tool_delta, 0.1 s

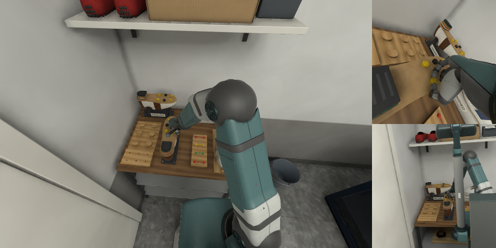R -69 685 510, 0 100 0, -44 0 90, 4, tips 11 33 107, 23 60 109, 6 45 69. Base. Head 5 50. Camera 813, 0 77 64, 100 0 0

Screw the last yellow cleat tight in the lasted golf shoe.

R499501501500500500496t510510495i498491495m500500500 E500500
